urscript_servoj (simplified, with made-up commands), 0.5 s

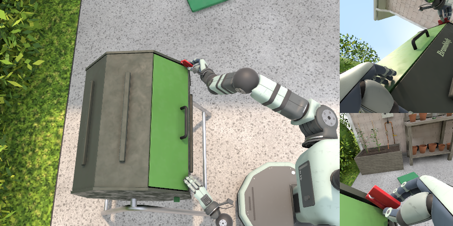R joints 116 24 -16 90 28 25 109, 530 -590 916, 78 -24 -58, -38 -92 -12, 15, tips 13 28 104, 18 55 105, 4 56 106, -11 42 102. L joints 77 22 38 92 -60 20 -111, 520 -33 873, 57 -54 -62, -35 52 -78, 81, tips 13 10 103, 18 -90 104, 3 -90 105, -11 -90 102. Torso joints 744. Camera 477 143 2286, 10 -34 -94, -99 -2 -10
right: servoj([2.0213, 0.4113, -0.2809, 1.5709, 0.4940, 0.4290, 1.9063])
right: rq_move(209)
right: set_thumb([0.013, 0.028, 0.104])
right: set_index([0.018, 0.055, 0.105])
right: set_middle([0.004, 0.056, 0.106])
right: set_ring([-0.011, 0.042, 0.102])
left: servoj([1.3441, 0.3886, 0.6633, 1.6112, -1.0554, 0.3463, -1.9286])
left: rq_move(0)
left: set_thumb([0.013, 0.010, 0.103])
left: set_index([0.018, -0.090, 0.104])
left: set_middle([0.003, -0.090, 0.105])
left: set_ring([-0.011, -0.090, 0.102])
set_torso([0.744])

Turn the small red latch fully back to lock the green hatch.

right: servoj([2.2059, 0.5863, -0.1043, 1.4168, 0.4884, -0.1315, 2.1597])
right: rq_move(233)
right: set_thumb([0.013, 0.036, 0.104])
right: set_index([0.018, 0.056, 0.105])
right: set_middle([0.003, 0.055, 0.105])
left: servoj([1.3527, 0.3895, 0.6638, 1.6110, -1.0354, 0.3496, -1.9103])
left: set_index([0.018, -0.089, 0.104])
left: set_middle([0.003, -0.089, 0.105])
left: set_ring([-0.012, -0.085, 0.104])
set_torso([0.743])
